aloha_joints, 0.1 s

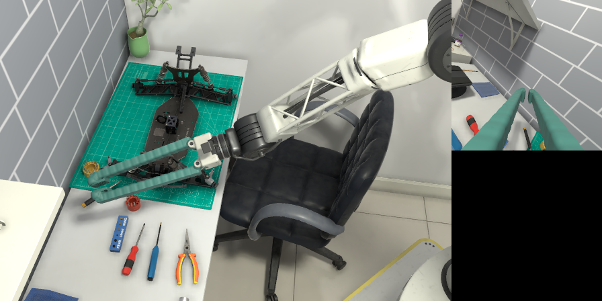R joints -39 25 115 139 42 0, 770 810 963, 39 88 -25, 87 -26 42, 10. Torso joints 191. Camera 10 990 1958, 52 -39 -76, -59 -80 1
[-0.684, 0.439, 2.010, 2.426, 0.728, -0.006, 0.05, 0.191]

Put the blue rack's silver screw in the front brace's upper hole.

[-0.696, 0.531, 2.086, 2.612, 0.989, 0.182, 0.05, 0.191]
